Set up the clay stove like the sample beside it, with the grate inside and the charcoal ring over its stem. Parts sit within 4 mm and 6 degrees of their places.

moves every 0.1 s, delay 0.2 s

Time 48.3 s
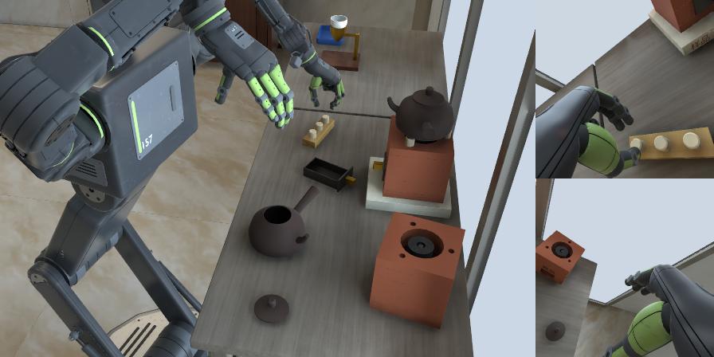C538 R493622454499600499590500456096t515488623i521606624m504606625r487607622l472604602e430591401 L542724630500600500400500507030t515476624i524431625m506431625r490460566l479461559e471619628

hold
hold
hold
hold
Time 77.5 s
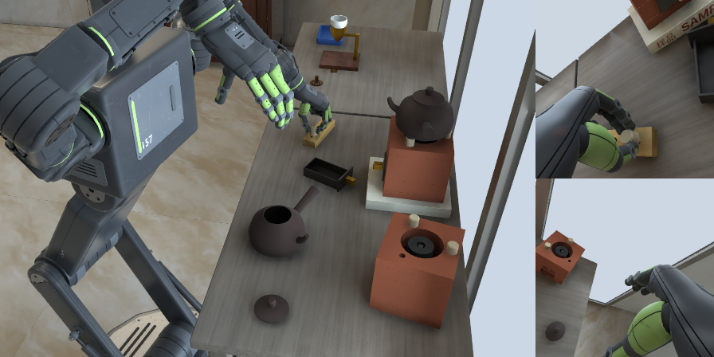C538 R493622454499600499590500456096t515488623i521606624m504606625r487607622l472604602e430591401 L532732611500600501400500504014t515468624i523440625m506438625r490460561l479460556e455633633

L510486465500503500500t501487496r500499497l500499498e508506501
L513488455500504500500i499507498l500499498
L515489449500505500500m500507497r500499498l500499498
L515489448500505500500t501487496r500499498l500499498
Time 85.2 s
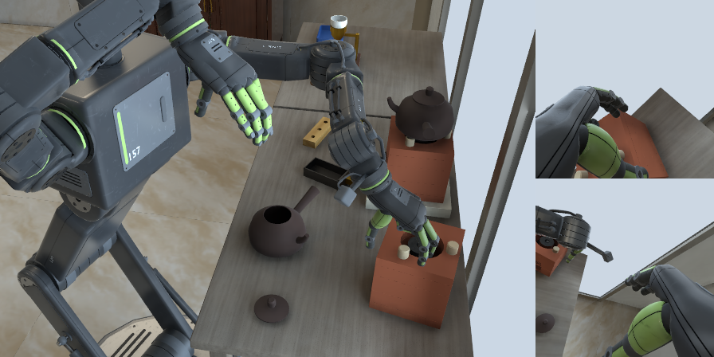C538 R480623436499600499586500449096t515488623i521606624m504606625r487607622l472604602e410592389 L552692434500600500408500539080t515500624i523406625m506406625r490460566l478461559e528643520

B489447457
B490452461
B491460467
B493470474
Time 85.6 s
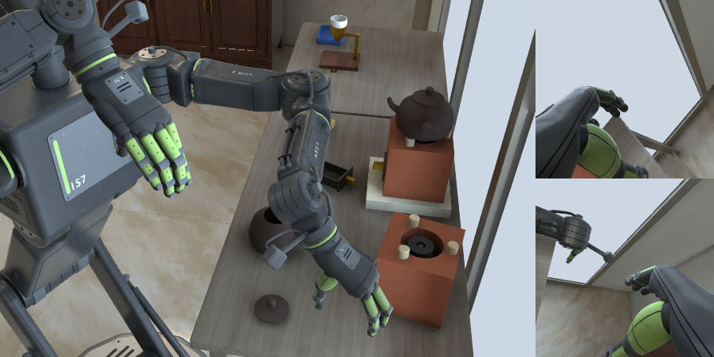C538 R454623410500600500579500438096t515488623i521606624m504606625r487607622l472604602e381591374 L525691399500600501413500550080t515500624i523406625m506406625r490460566l478461559e513643489

B497481484
hold
hold
hold
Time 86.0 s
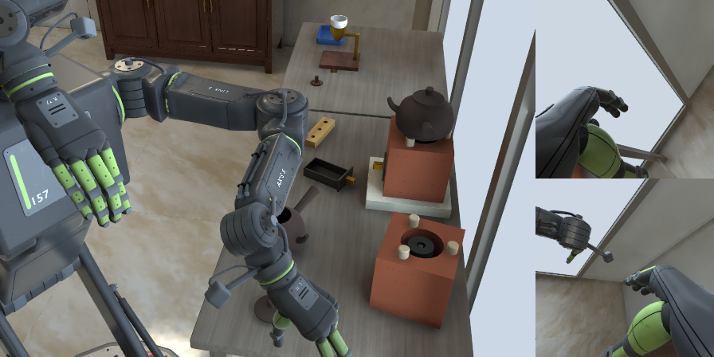C538 R442623402500600500575500434096t515488623i521606624m504606625r487607622l472604602e369591369 L514691387501600501416500555080t515500624i523406625m506406625r490460566l478461559e507643477

hold
hold
hold
hold
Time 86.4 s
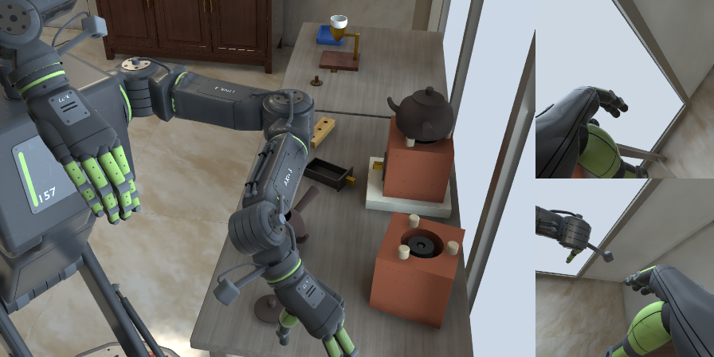C538 R445623403499600499575500434096t515488623i521606624m504606625r487607622l472604602e369591369 L515692388500600500416500554080t515500624i523406625m506406625r490460566l478461559e507643477

hold
hold
hold
L502501514500497500500
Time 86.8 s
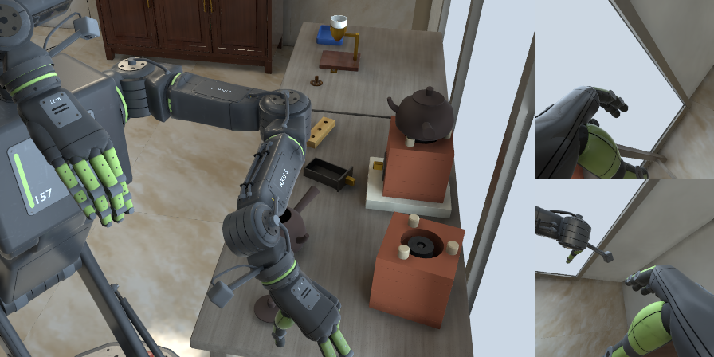C538 R444623402499600500575500434096t515488623i521606624m504606625r487607622l472604602e368591369 L515692387500600500416500554080t515500624i523406625m506406625r490460566l478461559e507643477

L504503527501493499500
L507505539502490499500
L509506547503488500500
L511507552503487500500e510500535
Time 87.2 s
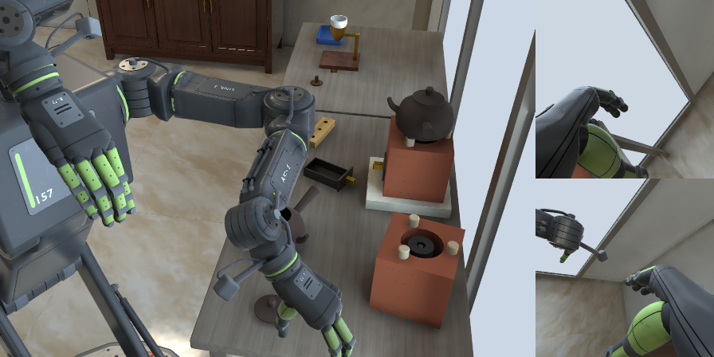C538 R444623402499600500575500434096t515488623i521606624m504606625r487607622l472604602e368591369 L517693397501600502412500547080t515500624i523406625m506406625r490460566l478461559e509644484

L511508553503487499500e508501535
L510508552503486499500e505502533
L510509552503486500500e504502533
L510507552503486500500
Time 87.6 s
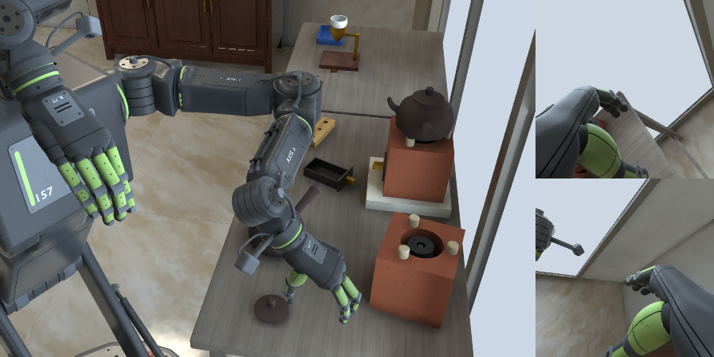C538 R444623403499600500575500434096t515488623i521606624m504606625r487607622l472604602e368591369 L522697420501600506404499528080t515500624i523406625m506406625r490460566l478461559e513644500

L510507552503487500500
L510508552504487500500
L510508552504486500500
L509508551503486500500
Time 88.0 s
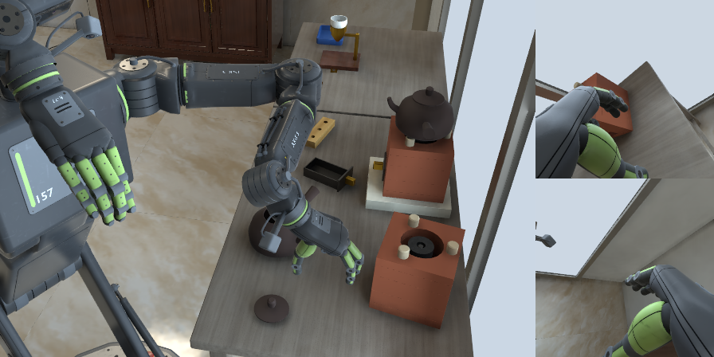C538 R444623403499600500575500434096t515488623i521606624m504606625r487607622l472604602e368591369 L526701443500599510400499508080t515500624i523406625m506406625r490460566l478461559e513646516

L509508551503487500500e494499535
L509507551503487500500
L509507551503487500500
L509508552503487500500
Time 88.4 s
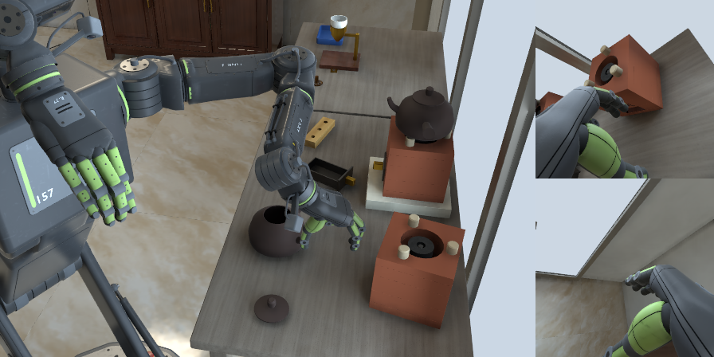C538 R444623403499600500575500434096t515488623i521606624m504606625r487607622l472604602e369592369 L530705466497599514401499487080t515500624i523406625m506406625r490460566l478461559e510646532

L509508552503486500500
L508508551503486501500
L508509550503487501500
L508510551503488501500
